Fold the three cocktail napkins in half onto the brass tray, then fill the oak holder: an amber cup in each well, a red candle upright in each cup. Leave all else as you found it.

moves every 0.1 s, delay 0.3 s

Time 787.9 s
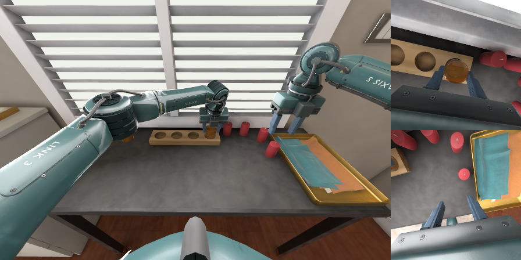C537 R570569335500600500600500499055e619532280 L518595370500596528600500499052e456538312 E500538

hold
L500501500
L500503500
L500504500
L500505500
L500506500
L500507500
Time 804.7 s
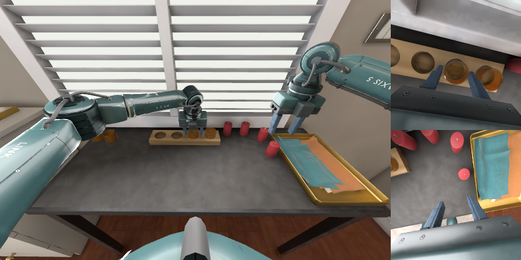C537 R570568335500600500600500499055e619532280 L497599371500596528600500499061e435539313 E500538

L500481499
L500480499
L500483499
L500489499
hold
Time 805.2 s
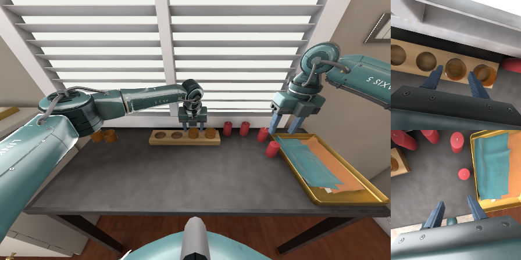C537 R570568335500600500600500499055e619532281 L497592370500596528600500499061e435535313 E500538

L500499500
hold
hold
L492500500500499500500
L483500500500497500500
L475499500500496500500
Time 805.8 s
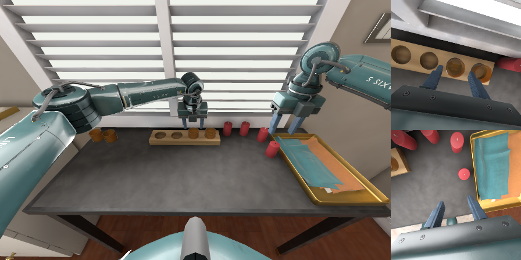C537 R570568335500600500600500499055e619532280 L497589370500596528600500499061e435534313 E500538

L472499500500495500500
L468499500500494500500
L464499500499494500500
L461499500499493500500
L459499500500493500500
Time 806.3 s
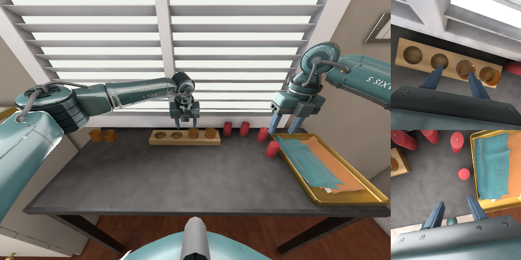C537 R570568335500600500600500499055e619532280 L484588370498596528600500507061e424533311 E500538

L457499499500492500500
L456499499500492500500
L454499500500492500500
L453499500500492500500
L453499500500491501500e476497485
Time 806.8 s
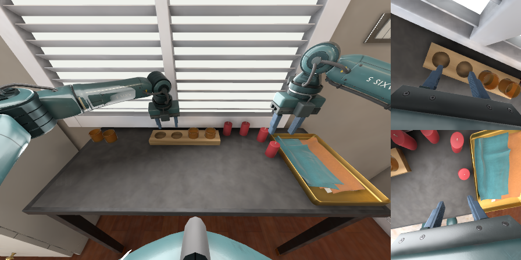C537 R570568335500600500600500499055e619532280 L462588370495596527598500521061e408533305 E500538

L454499499500491501500e478497485
L455498499500492500500e479499485
L455499500499492500500
L457499500500492500500
L459499500500493500500
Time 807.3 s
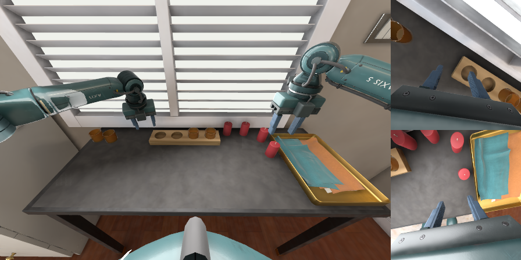C537 R570569335500600500600500499055e619532280 L437587370490596526593500536061e395533297 E500538

L462499500500494500500
L464499500500494500500
L469500500500494501500
L473500500500495501500
L477500500500496500500
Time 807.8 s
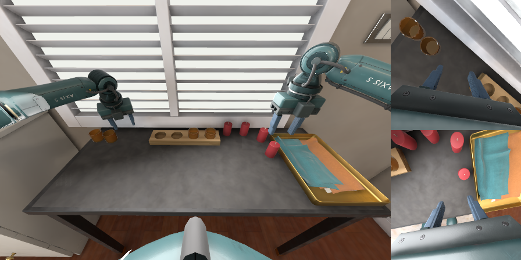C537 R570569335500600500600500499055e619532280 L415587370487596524588500548061e387534290 E500538

L481500500500497500500
L485502500500498500500
L488504501500498500500
L490507502500498500500
L490510502
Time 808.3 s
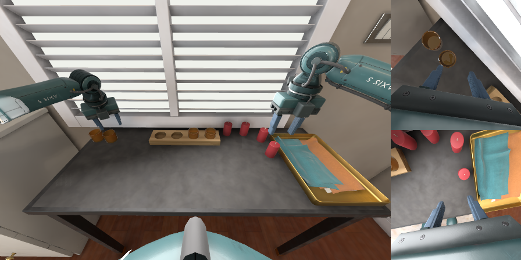C537 R570569335500600500600500499055e619532280 L404587370485596523585500553061e384535287 E500538

L491512502500499500500
L492511502
L494509501500499500500
L496507501
hold
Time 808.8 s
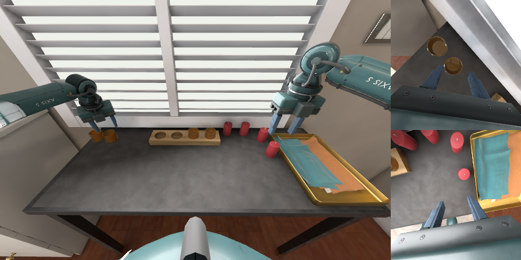C537 R570569335500600500600500499055e619532280 L398592371485596523583500556061e384537287 E500538

hold
hold
L500503500
L500506500
L501510499
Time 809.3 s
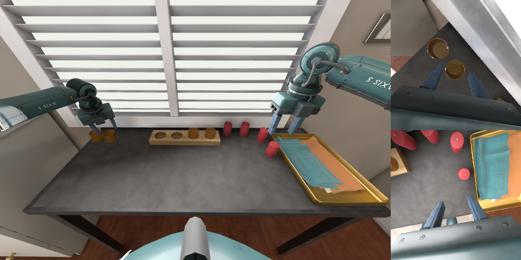C537 R570569335500600500600500499055e619532280 L397594371485596523583500556061e384537287 E500538

L501511499
L500512499
L500511500
L501509500
L501507500
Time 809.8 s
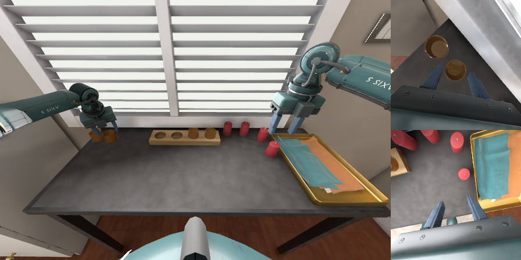C537 R570569335500600500600500499055e619532280 L397599371485596523583500556061e384539287 E500538

hold
hold
hold
L500500500500500500495
hold
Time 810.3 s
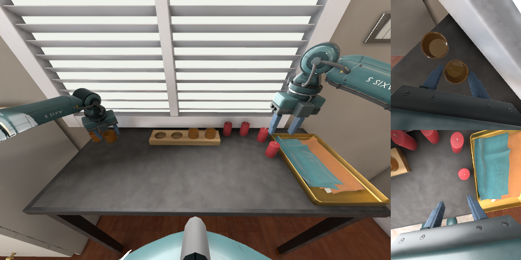C537 R570569335500600500600500499055e619532280 L397602371485596523583500556061e384540287 E500538

L500500500500500500495
hold
L500500500500500500495
hold
hold
hold
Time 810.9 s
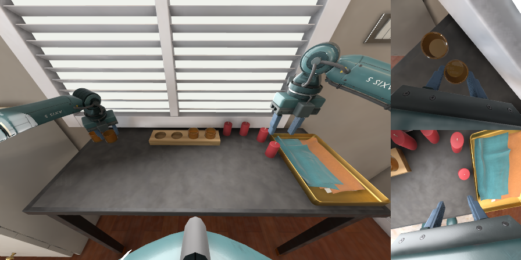C537 R570569335500600500600500499055e619532280 L397602371485596523583500556051e384540287 E500538

L500500500500500500495
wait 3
L500494499
L501487499
L501481499
L501480499
L501482499
L502486499e501491501
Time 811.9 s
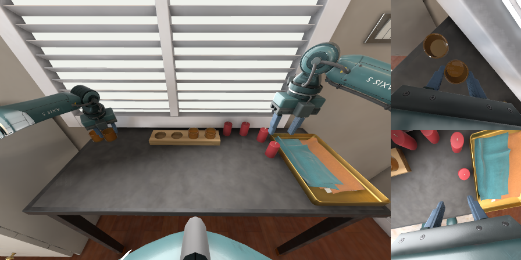C537 R570569335500600500600500499055e619532280 L398596370485596523583500556051e383539286 E500538

L504491500
L508496500500501500500
L514498500500503500500
L519498500500505500500
L525498500500506500500
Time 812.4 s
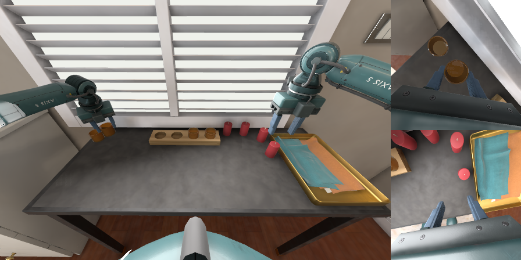C537 R570569335500600500600500499055e619532280 L400591370485596523583500555051e384535286 E500538

L529498500500507500500
L533498500500508500500
L536499500500509500500
L539499500500509500500
L541499500500510500500
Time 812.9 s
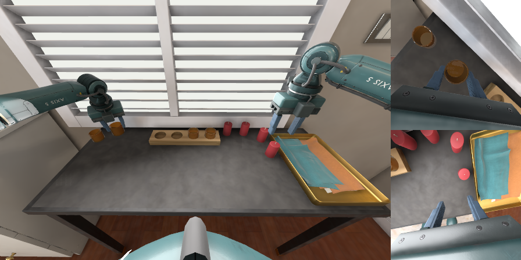C537 R570569335500600500600500499055e619532280 L415590370488596525590500544051e387535289 E500538

L543499500500510500500
L544499500500511500500
L543498500500511499500
L542498500500510499500e519497514
L541499501500509500500e521495514
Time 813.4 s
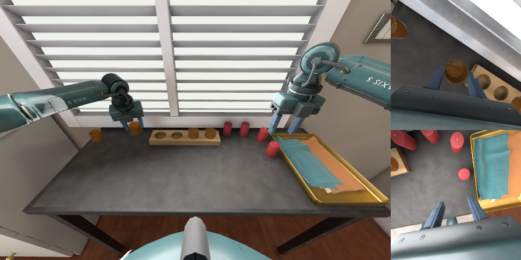C537 R570569335500600500600500499055e619532280 L436589370492596526596501528051e394534296 E500538

L540499501500509500500
L537499500500509500500
L534500500501508500500
L531500500501507500500
L527499500500506500500
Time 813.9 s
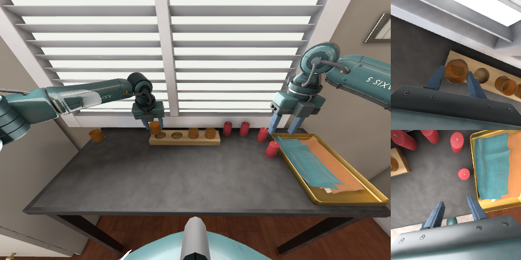C537 R570569335500600500600500499055e619532280 L459589370497596527600500509051e405533303 E500538

L522499500500504500500
L517500500500503499500
L513501501
L510502501500501500500
L509504501
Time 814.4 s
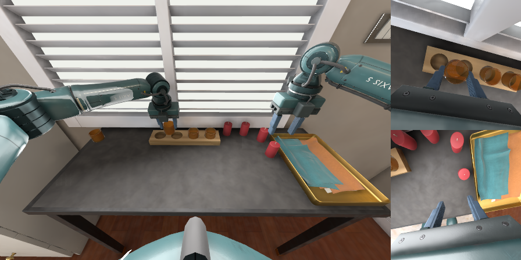C537 R570569335500600500600500499055e619532280 L471589370500596528600500501051e413533307 E500538

L507506501500501500500
L506507501
L506506501
L505505501
L503503500
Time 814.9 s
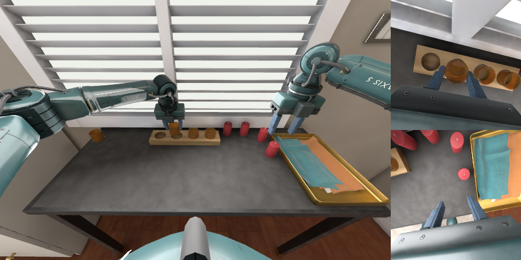C537 R570569335500600500600500499055e619532280 L476592371501596527600500499051e417535309 E500538

L501502500
hold
hold
hold
L500501500
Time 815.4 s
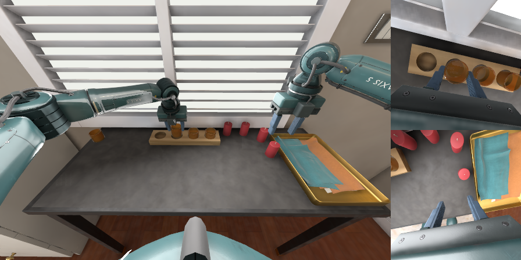C537 R570569335500600500600500499055e619532280 L477593371501596527600500499051e418536309 E500538

L500503500
L500505500
L500505500
L500506499
L500506499
L500505500
L500503500
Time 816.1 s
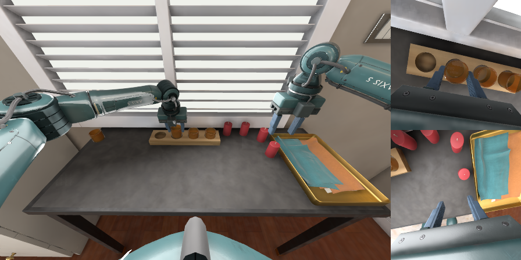C537 R570569335500600500600500499055e619532280 L477596371501596528600500499051e418537309 E500538

hold
hold
hold
L500501500
L500503500
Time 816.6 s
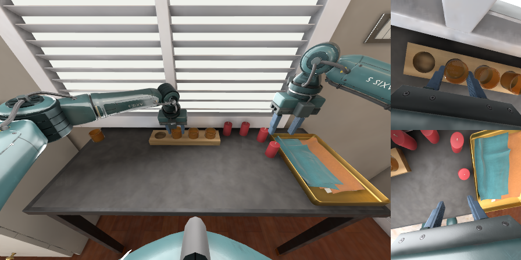C537 R570569335500600500600500499055e619532280 L477597371501596527600500499051e418538309 E500538

L500505500
L500504500
L500502500
hold
hold
L500501500500500500510
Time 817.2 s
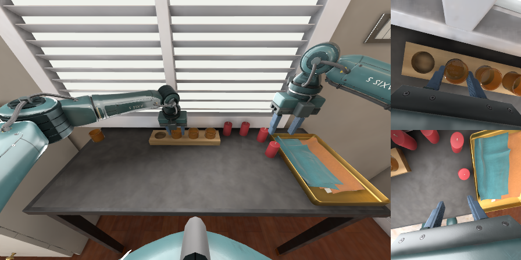C537 R570569335500600500600500499055e619532280 L477599371500596528600500499051e418538310 E500538

L500501500500500500509
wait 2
L500497500
L500492500
L499486499
L499481499
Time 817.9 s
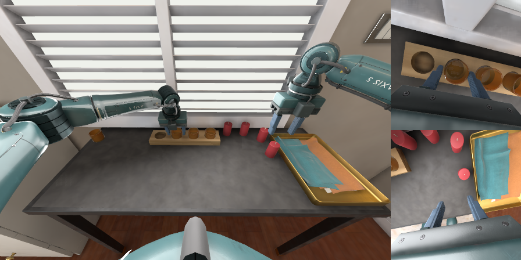C537 R570569335500600500600500499055e619532280 L477599371500596527600500499060e418538309 E500538

L499480499
L500484499
L499489500
hold
L500499500
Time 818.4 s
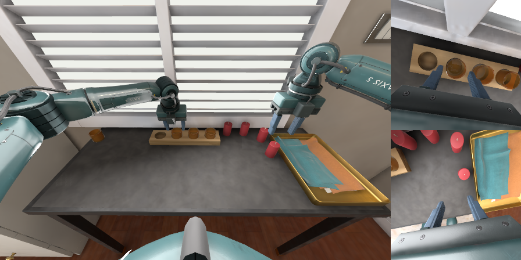C537 R570569335500600500600500499055e619532280 L477590370501596528600500499060e417534309 E500538

hold
hold
L492500500500499500500
L483500500500497500500
L476500500500496500500
L474499500500495500500
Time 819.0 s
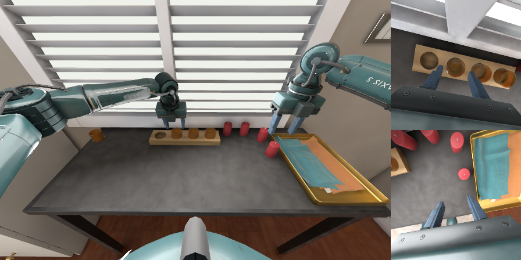C537 R570569335500600500600500499055e619532280 L475589370500596528600500500060e417534309 E500538

L470499501500494500500
L466499501500494500500
L463499500500493501500
L461499500500493501500
L459499500500493500500
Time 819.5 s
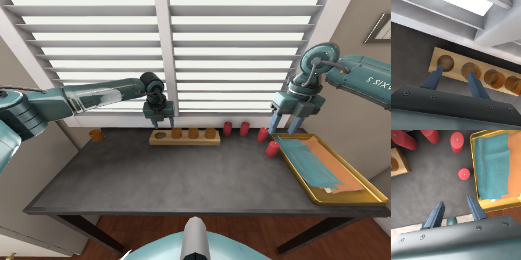C537 R570569335500600500600500499055e619532280 L459588371497596528599500511060e407534304 E500538

L457499500500492500500
L456498500500491500500
L455498501500491500500e482498486
L455499501500492500500e483496485
L456499500500492500500e485499487
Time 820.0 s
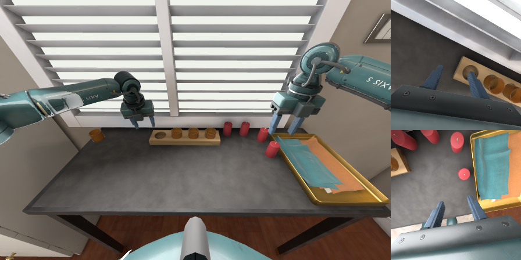C537 R570569335500600500600500499055e619532280 L438588371493596527597500524060e395534297 E500538

L456499500500492500500
L457499500500492500500
L458499500500492500500
L460499500500492500500
L464499500500493500500
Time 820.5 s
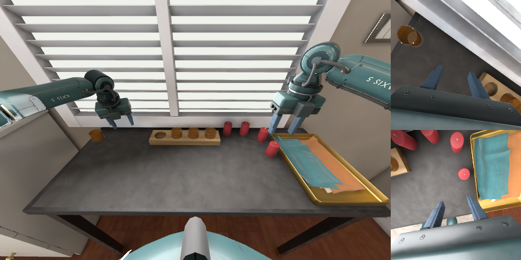C537 R570568335500600500600500499055e619532280 L412587371489596525592500540060e387534289 E500538

L466499500500494501500
L470500500500495501500
L473500500500495500500
L478500501500496500500
L482500501500497500500
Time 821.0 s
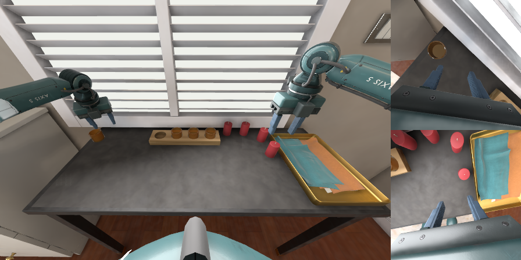C537 R570569335500600500600500499055e619532280 L394587371486596524587500550060e383535285 E500538

L485502501500498500500
L487504501500498500500
L489507501500498500500
L490510501
L491511502500499501500
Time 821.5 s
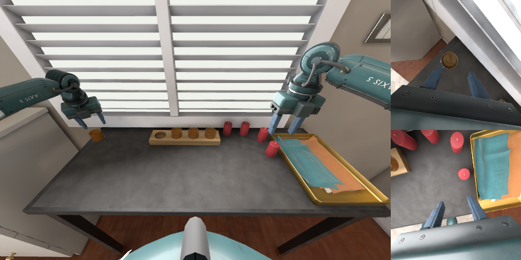C537 R570568335500600500600500499055e619532280 L385587371485596523584500554060e382535284 E500538

L493511502
L495509502500499500500
L496507501
L498503501
hold
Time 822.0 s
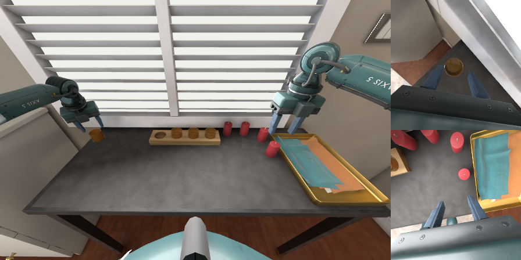C537 R570569335500600500600500499055e619532280 L381593372484596523583500556060e382538285 E500538

hold
L500503500
L500507500
L500510500
L500511500
L500512500
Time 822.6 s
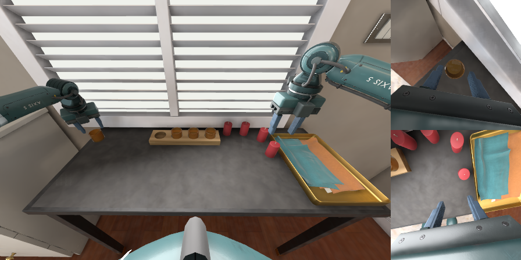C537 R570569335500600500600500499055e619532280 L380595372485596523583500556060e382538285 E500538

L500511500
L500509500
L500506500
L500504500
hold
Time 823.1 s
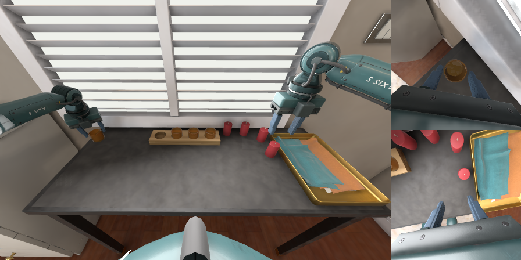C537 R570569335500600500600500499055e619532280 L380600372484596523583500556060e382541285 E500538

L500500500
hold
L500500500500500500495
L500500500
L500500500500500500495
hold
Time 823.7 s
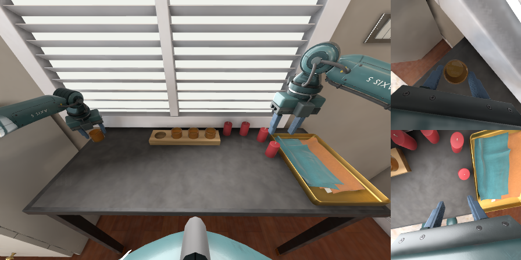C537 R570569335500600500600500499055e619532280 L380602372484596523583500556060e382541285 E500538

L500500500500500500495
hold
hold
hold
hold
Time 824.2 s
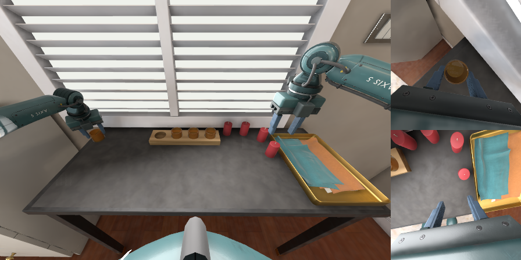C537 R570569335500600500600500499055e619532280 L380602372484596523583500556052e382541285 E500538

hold
L501494500
L501487500
L501481499
L501479499
L501482499
L502486499
L504492499
L507495499500501500500
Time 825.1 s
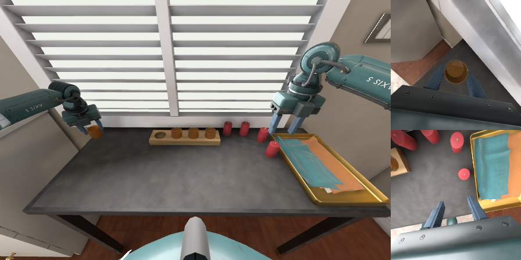C537 R570569335500600500600500499055e619532280 L381593372484596523583500556052e382538285 E500538

L513497500500503500500e501495501
L518498500500505500500
L524498499500506500500
L528498499500507500500
L532498500500508500500
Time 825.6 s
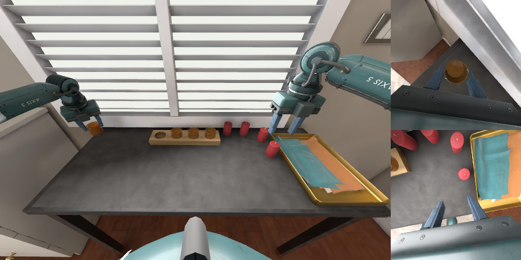C537 R570568335500600500600500499055e619532280 L386590372485596523585500553052e382536285 E500538

L535499500500509500500
L537499499500509499500
L538499499500510499500
L540499499500510500500
L542499500500510500500
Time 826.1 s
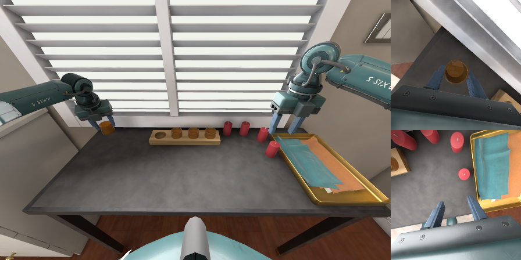C537 R570568335500600500600500499055e619532280 L402589371488596525591500541052e384535287 E500538

L542498500500511500500
L541498499500511500500e513496513
L540499499500510500500e514495513
L538499500500509500500
L536500499500509500500
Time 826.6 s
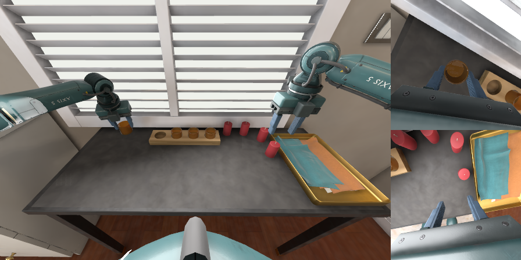C537 R570568335500600500600500499055e619532280 L424589371494596527597500522052e389535292 E500538

L533500499500508500500
L529500500500507499500
L526499500500506499500
L521499500500504500500
L517500500500502500500
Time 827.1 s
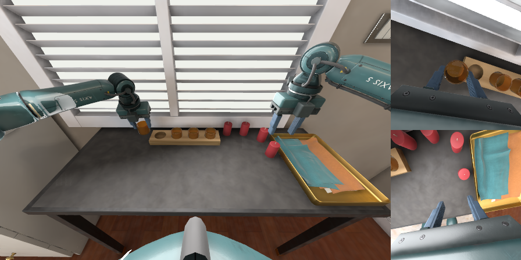C537 R570569335500600500600500499055e619532280 L445589371499596527600500505052e397534298 E500538

L513501500500502500500
L510502500
L508504501
L508506501
L507507501500501500500
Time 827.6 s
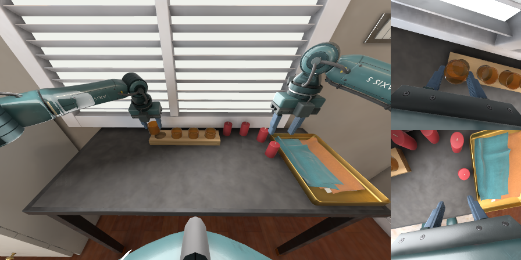C537 R570569335500600500600500499055e619532280 L453589371500596527600500500052e401534301 E500538

L506506501
L504505501
L503503500
L502502500
hold
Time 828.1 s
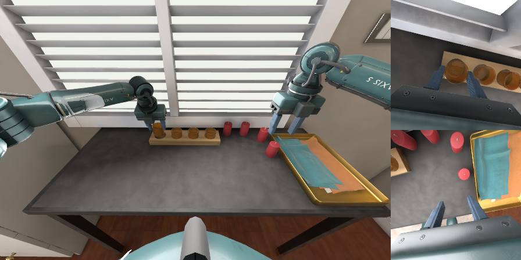C537 R570569335500600500600500499055e619532280 L457593371500596527600500499052e404536303 E500538

hold
L499499500
hold
hold
hold
